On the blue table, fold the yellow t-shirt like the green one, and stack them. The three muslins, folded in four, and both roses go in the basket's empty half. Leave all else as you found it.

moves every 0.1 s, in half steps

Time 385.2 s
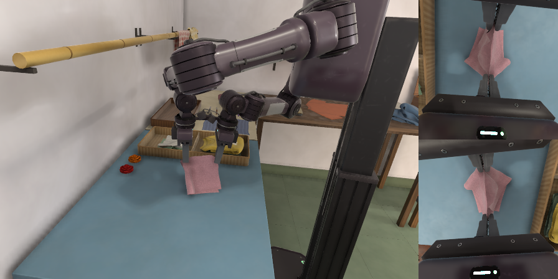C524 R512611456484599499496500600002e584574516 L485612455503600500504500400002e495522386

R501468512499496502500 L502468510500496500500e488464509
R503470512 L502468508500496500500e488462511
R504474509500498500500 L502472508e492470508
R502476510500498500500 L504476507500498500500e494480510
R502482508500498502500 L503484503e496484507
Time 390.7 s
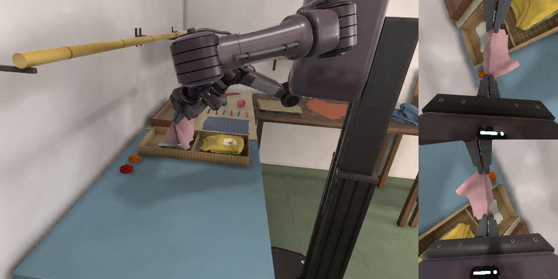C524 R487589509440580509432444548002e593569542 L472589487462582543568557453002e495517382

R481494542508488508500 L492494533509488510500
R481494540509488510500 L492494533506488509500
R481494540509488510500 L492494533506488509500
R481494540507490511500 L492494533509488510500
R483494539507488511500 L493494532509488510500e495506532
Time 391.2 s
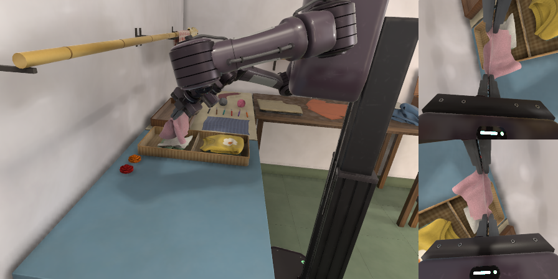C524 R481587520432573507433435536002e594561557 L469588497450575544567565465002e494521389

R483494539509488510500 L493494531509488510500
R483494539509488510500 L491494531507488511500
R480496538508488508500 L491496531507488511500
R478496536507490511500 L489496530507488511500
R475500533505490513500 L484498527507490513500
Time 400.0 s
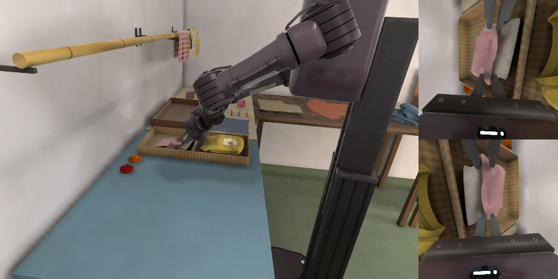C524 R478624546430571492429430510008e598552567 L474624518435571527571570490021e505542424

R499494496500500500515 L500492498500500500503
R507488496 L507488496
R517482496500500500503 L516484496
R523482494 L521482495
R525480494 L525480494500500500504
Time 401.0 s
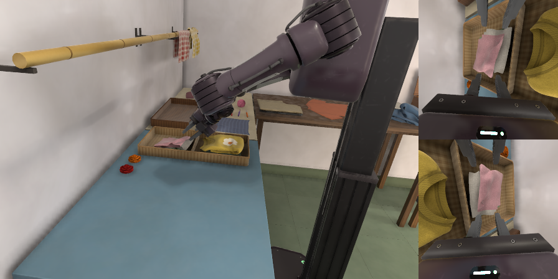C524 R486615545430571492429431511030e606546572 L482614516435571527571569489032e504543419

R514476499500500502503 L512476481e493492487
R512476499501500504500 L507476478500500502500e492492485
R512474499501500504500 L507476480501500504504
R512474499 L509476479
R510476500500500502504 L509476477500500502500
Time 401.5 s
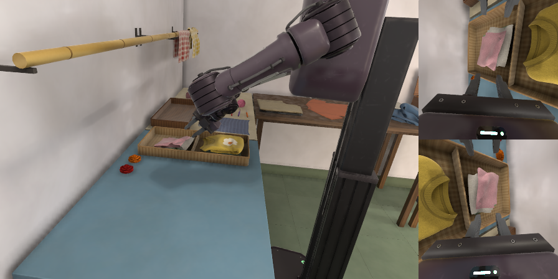C524 R489609545428569493430429511033e610541575 L484608511433569527569571490036e503542414

R508480498501500504500 L504480474500500502500
R505484497 L502484473500500502503
R505488495 L501488471500500502500
R505490495500500502503 L499490469
R503490495 L498490467
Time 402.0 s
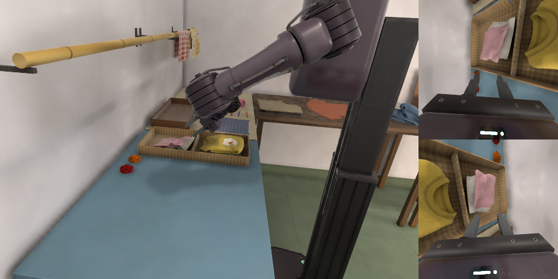C524 R491605545427568493432427510040e612538576 L485604504432568528568572490039e501541406

R503490495 L498490467500500502503
R503488495 L499490469
R503490495500500500503 L499490469
R503490495500500502500 L500490467
R503488495 L500490467500500502503
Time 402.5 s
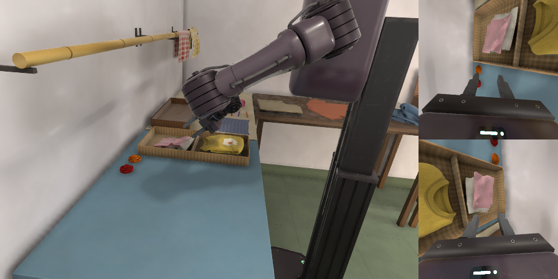C524 R491602544426567493433427510043e612537577 L484601495432567528568573490042e500538398

R504488493 L499490469
R505490495500500500504 L499490469
R503490495500500502500 L499490469
R503490495 L498490467500498502504
R503490495 L498490467
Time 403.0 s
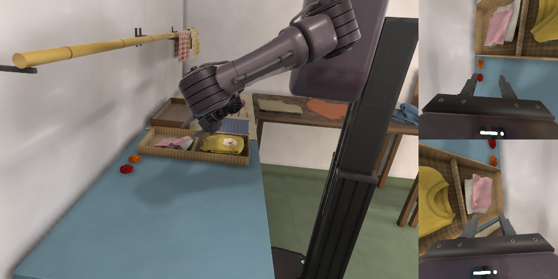C524 R492600543426566493433426510047e613535577 L483599487431566528567574491049e499534391

R503488495 L499490469
R502490493 L500492473
R503492495500500502503 L500494475
R503494495 L500494482499500502500
R503496497 L501494487
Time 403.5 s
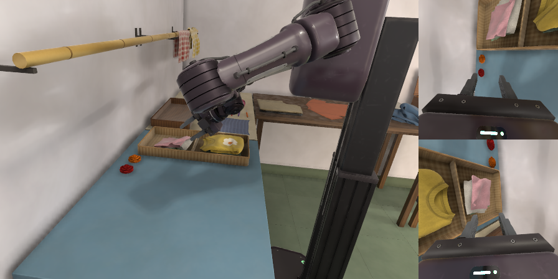C524 R492598542425566493434426510047e613534578 L483597481430566527566574490049e499531386

R501496498
hold
L501500498
hold
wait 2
B500500504
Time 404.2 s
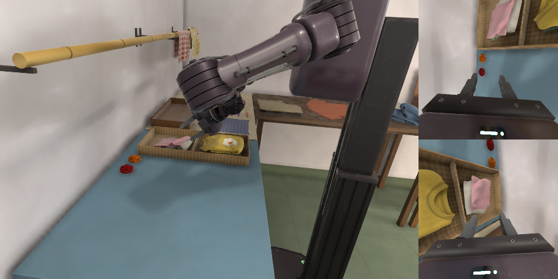C524 R492598542425566493434426510050e613534578 L483597480430566527566574490049e499530385

B500500517
B500500535
B500500550
B500500558
B500500561
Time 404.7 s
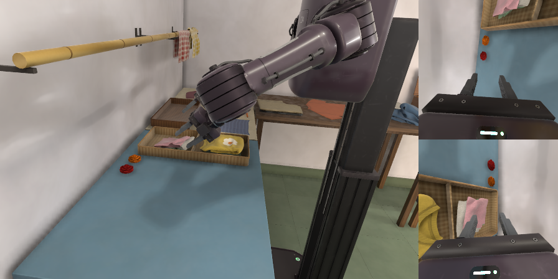C524 R479598523427566481433426499050e595534579 L480597461426566515567574501049e509530372

B500500558
B500500550
B500500535
B500500517
hold
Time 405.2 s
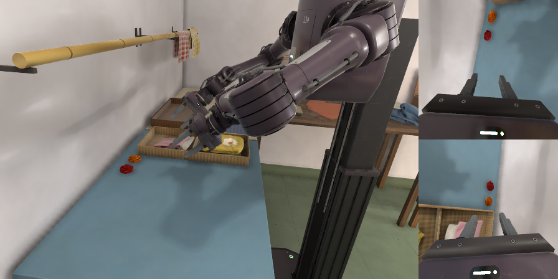C524 R470598506430566471434426490050e576534577 L480597444425566505566574511049e524530359

hold
hold
hold
hold
R499500496498506500500 L504498493
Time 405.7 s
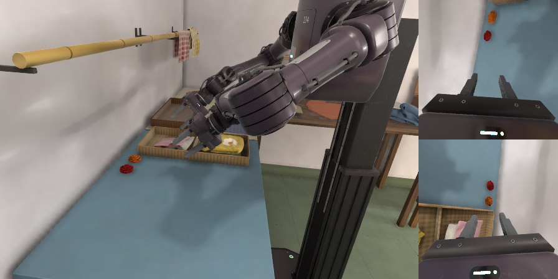C524 R470598507430566471434426491050e576534577 L480597445425566505566574510049e523531359

R495502495494512499500 L505498488
R490504492489520498500 L508498482
R484504492487526497503 L511496477
R484504492487528497500 L510496475
R484504494487528497500 L510498475
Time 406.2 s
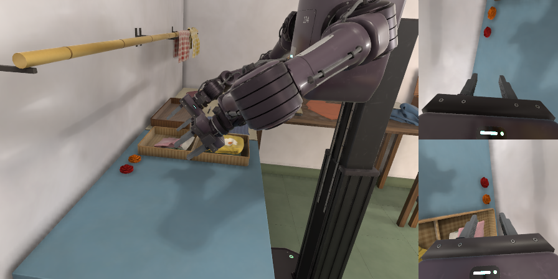C524 R466599505426565480433427513051e575542572 L482596440425566505566574510049e524526355

R486506493487526497500 L509496477
R484506494487526499500 L511496477
R484506492487528499500 L511498477
R484506492487528497500 L511498477
R484504494487528497500 L510496475
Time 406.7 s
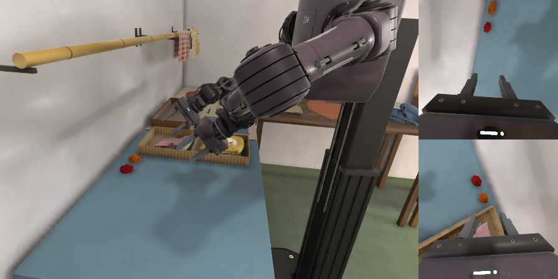C524 R461601504424565491438433540053e574551565 L485596433425566505566575510049e524520351

R484504494487528497503 L508496475
R486506493487528497500 L511498477
R486508493487528497504 L511498477
R486506493487528499500 L511498479
R486506493487528499500 L511498477
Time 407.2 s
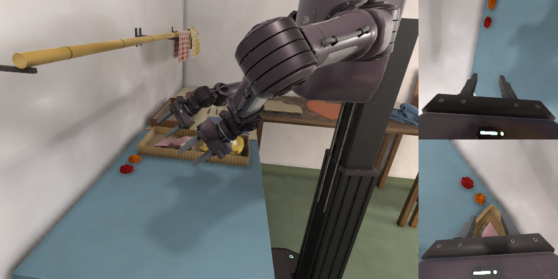C524 R456603502425566503450441563057e570559556 L487595427425566505566575510049e524512349

R486506493487526497500 L511498477
R486506495487526497500 L511496479
R486506495487528499500 L509496479
R488506493487528497503 L511498477
R486506493487528497500 L511498477
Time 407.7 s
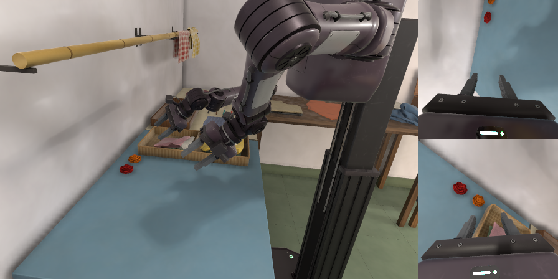C524 R452606500430570513467452581057e565564546 L490595421425566505566574510049e523502349

R486506493487528497504 L511498479
R486506493487528497500e482506478 L515502484501502498500e523506474
R488506493487528499500e471506466 L512498481500500500500e554544442
R488506493487528499500e472508461 L509496471e560554440
R489506490487526497500 L509494469e553540456
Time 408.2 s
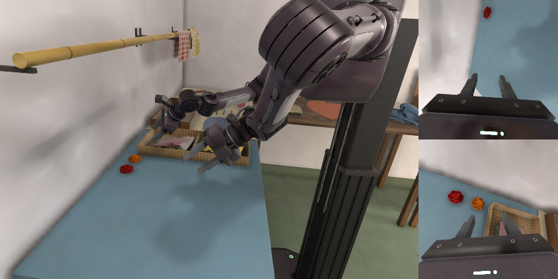C524 R448608498436574522490463593061e558567538 L492594415425566505566574511049e531505341

R486508493487526497500 L510496473e542522469
R486508495487528497503 L509498479e534514477
R486508495487528497500 L510498481e530508480
R486506493487528497504 L511496479e530504480
R488506493487528497500 L513496476e530502480
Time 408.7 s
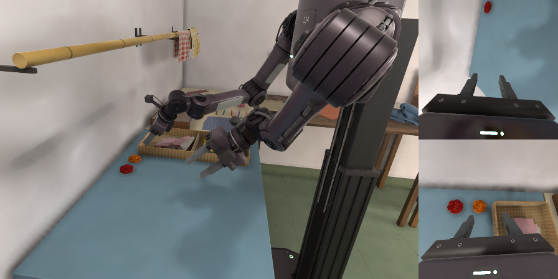C524 R443611496445579529514475596065e550567527 L494593408425566505566574510049e541509334

R490506492487526499500 L513496478e534504479
R488508495487526497500 L512496481e536506479
R488508495485528497500 L512498481e537504481
R488506493485528497500 L511498479
R488506493487528497503 L511496479
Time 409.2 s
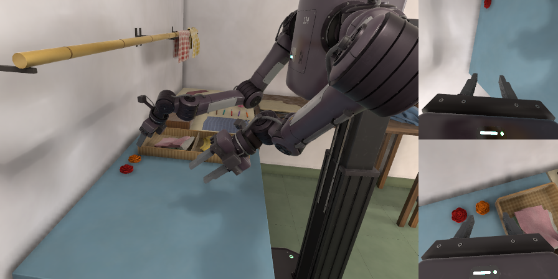C524 R440613494455584531539487591065e544566517 L496593402425566505566574511049e551509329

R486506493487528499500 L512496481
R488506493487526499500 L514498480
R488506493487526497500 L514498480
R488506493487526497500 L512496483e544500487
R490506492487524499500 L511496485e545498489
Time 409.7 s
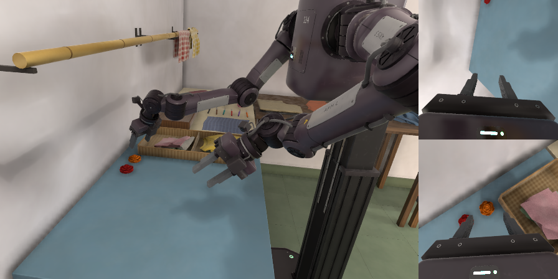C524 R436615491466589531561496579068e537561506 L499592396425566505566574510049e562508325

R494504493489520498500 L509498486e535496492
R495502497491514498500 L508498490e521498495
R498502500496510499500 L505498495e514498497
L504498499e512500499
Le504500499
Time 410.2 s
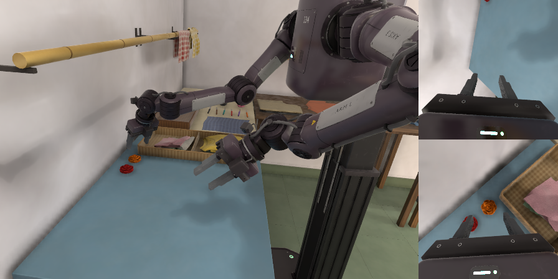C524 R434616490470591530569499573068e534558502 L500592394425566505566574511049e569508323

R502498501
hold
hold
R500504502500502502500
R499510504500506502500
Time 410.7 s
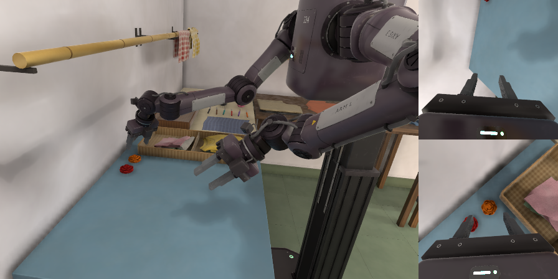C524 R434617490469590530570500572068e534558501 L500592394425566505566574511049e568508323

R497514505503510503500
R495518505505512505500
R495522503505512505500
R497522505503512505500
R497520505503512505500
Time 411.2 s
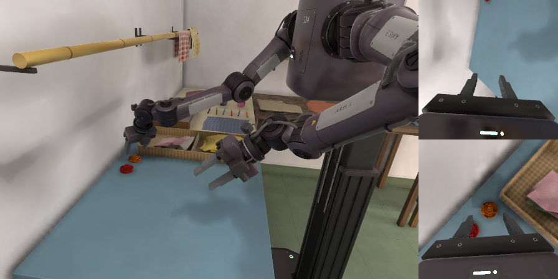C524 R432623491470588537577500563068e530554497 L500592394425566505566574511049e568508323

R498520507505512503500
R496520507503508503500
R497520511
R497520511
R495518512
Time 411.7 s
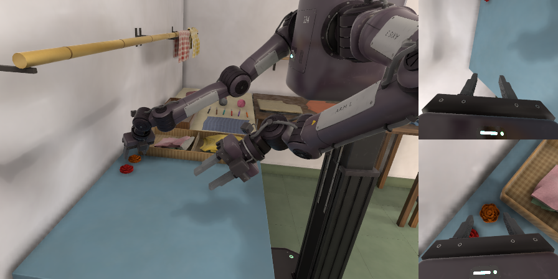C524 R430630493470586541580500560068e526549493 L500592394425566505566574511049e568508323

R495518512
R497518511e476466495
R496514507e480472503
R499512513e483480508
R503506514e492494516
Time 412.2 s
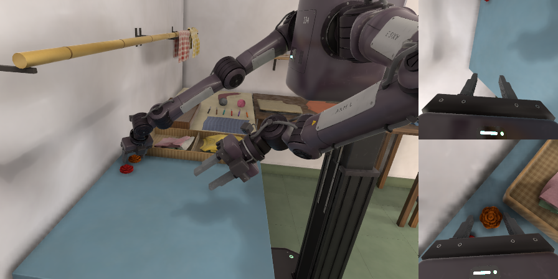C524 R428635495470586541580500560068e520541492 L500592394425566505566574511049e569508323

R509502510e499506523
R509500504e500506516
Re499500504
hold
hold
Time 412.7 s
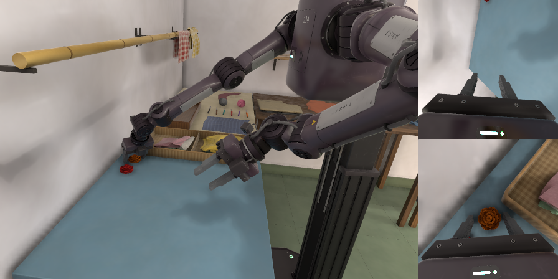C524 R428636496470586540580500560068e520542495 L500592394425566505566574511049e568508323

hold
hold
R505494505
hold
R505496505
hold
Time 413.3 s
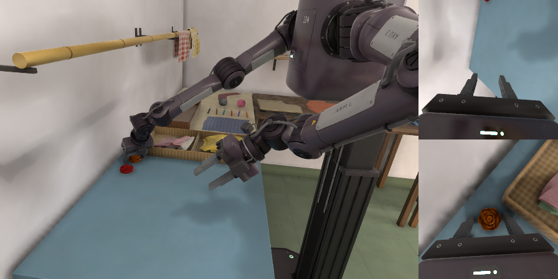C524 R428636496470586540580500560068e520542495 L500592394425566505566574511049e568508323

hold
hold
R507496504500500500497e501506506
hold
R510496506
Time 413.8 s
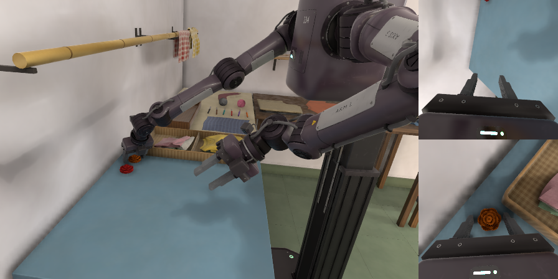C524 R428636496470586540580500560068e521543496 L500592394425566505566574511049e568508323

hold
R507498504500500500497
hold
R506494501500500500497
hold
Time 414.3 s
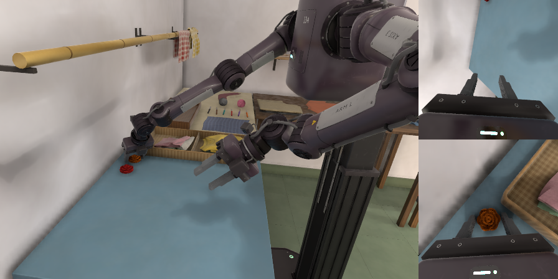C524 R428635496470586541580500560060e521545498 L500592394425566505566574511049e569508323

R505496505500500500497
hold
R505496503498500500497
hold
R507496502500500500497
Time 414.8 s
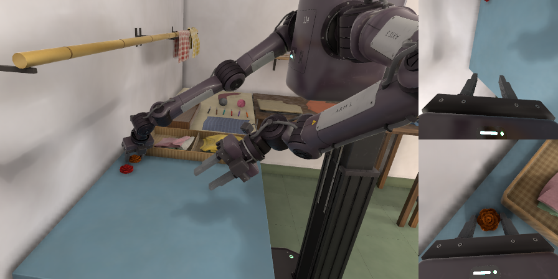C524 R428635497470587540580500560054e522545499 L500592394425566505566574511049e569508323

R506496501
R506496501500500500497
hold
R505496503500500500497
hold
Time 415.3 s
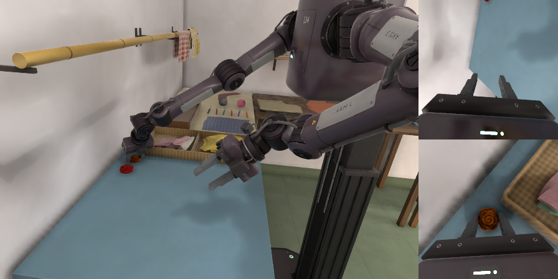C524 R428636497471587540580499560045e521544497 L500592394425566505566574511049e569508323

R505496503500500500497
R507496502
R507494502500500502497
R507496504
R507498504498500500497
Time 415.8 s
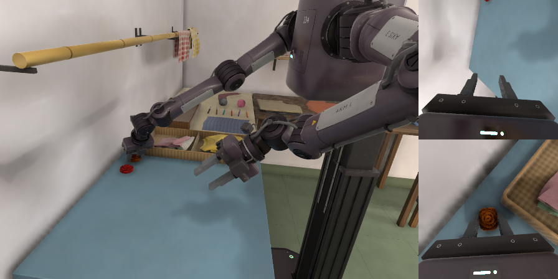C524 R428635497470586541580500560040e522545498 L500592394425566505566574511049e569508323

hold
R507496502500500500497
hold
R505496503500500500497
hold
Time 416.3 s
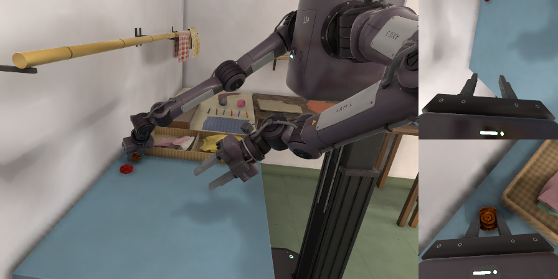C524 R428635497470586540580500560035e522545499 L500592394425566505566574511049e569508323

R504496501500500500497
hold
hold
hold
hold
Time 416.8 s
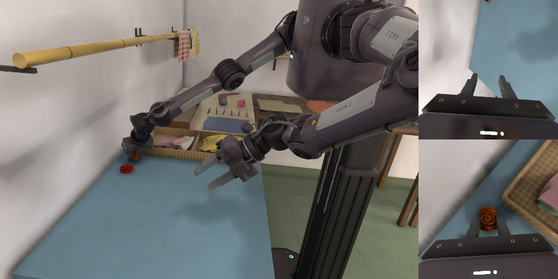C524 R428635496470586541580500560033e521544497 L500592394425566505566574511049e569508323

R507496504
R507492502
R507486502
R506480501
R508474500500500500497
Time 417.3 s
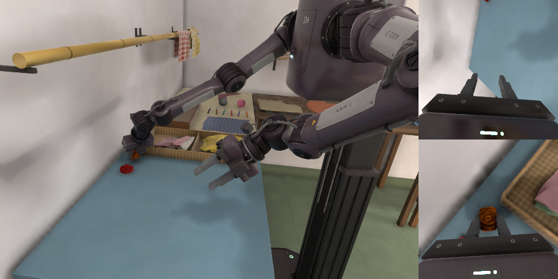C524 R429632496470586541580500560033e523547502 L500592394425566505566574511049e568508323

R508468498
R508466498
R508468500500498500500
R507468504500494500500
R508470508500492500500
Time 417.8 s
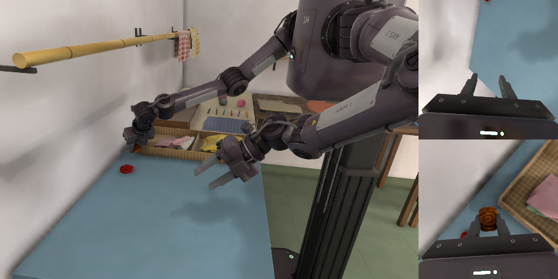C524 R430624496469586540578500562032e527552510 L500592394425566505566574511049e569508323

R508470508500490500500
R508470506500490500500
R508468506500492500500
R508472506500492500500
R506476507500494500500
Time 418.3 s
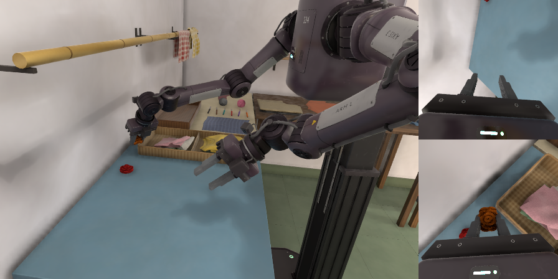C524 R432616497466586537573500568032e531556517 L500592394425566505566574511049e569508323

R506482507500494500500
R505486505
hold
R502494501
hold
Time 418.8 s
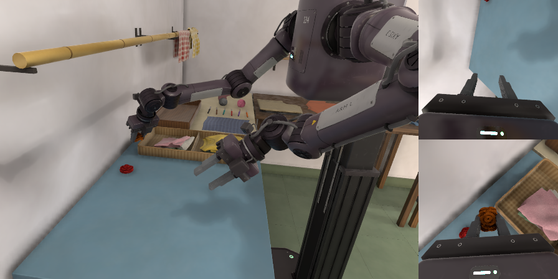C524 R432614498465586536571499570032e532557519 L500592394425566505566574511049e569508323

hold
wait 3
R502500501
R502500501498498500500
hold
R502500501500500500500
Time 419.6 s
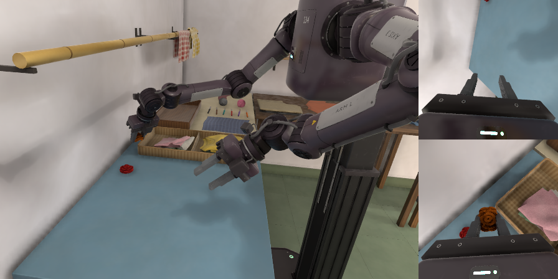C524 R432614498465587535571500570032e532557520 L500592394425566505566574511049e569508323

R502500501
hold
R501498506
R503498512500496500500
R507498521500492500500
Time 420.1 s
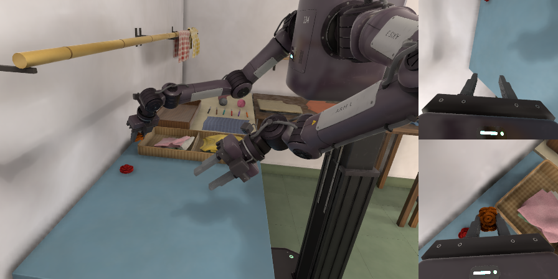C524 R432614499464587535570500572032e532557520 L500592394425566505566574511049e569508323

R509498531500490500500
R511498536500488500500
R512496540500488500500
R511498538500486500500
R509498539500486500500
